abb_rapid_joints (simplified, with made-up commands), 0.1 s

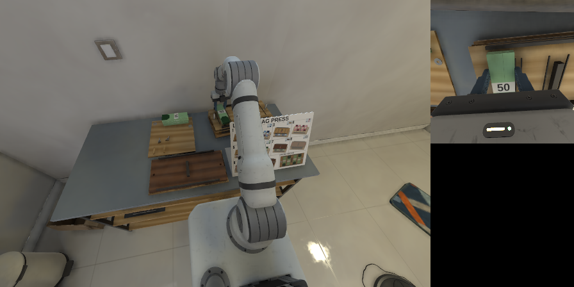R joints 3 54 68 0 58 -8, 740 -29 120, 0 0 -100, 10 -100 0, 49. Torso joints 482. Base. Head -10 53. Camera -3 137 755, 59 -11 -80, -18 -98 0
MoveAbsJ [2.5,53.9,67.9,0.3,58.1,-8.3], v10, fine, tool0;
g_MoveTo 49.4;
Set_torso [482.0];
Set_base [0.0,0.0,0.0];
Set_head [-10.2,53.2];

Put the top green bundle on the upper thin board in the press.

MoveAbsJ [2.5,54.5,67.8,0.3,57.7,-8.3], v30, fine, tool0;
g_MoveTo 48.0;
Set_base [0.1,0.0,0.0];
